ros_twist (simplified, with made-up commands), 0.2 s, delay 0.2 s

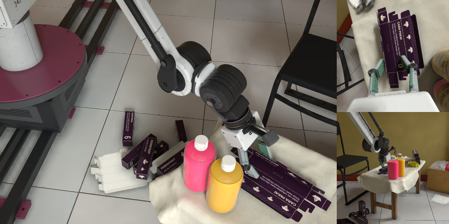R 847 -426 342, 46 -7 -88, -54 -81 -22, 48. Camera 699 -933 1028, -11 68 -72, 99 15 -1

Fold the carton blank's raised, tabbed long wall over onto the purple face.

twist: {linear: {x: -0.003, y: -0.003, z: -0.006}, angular: {x: -0.28, y: 0.16, z: 0.00}}
gripper: {position: 0.032}
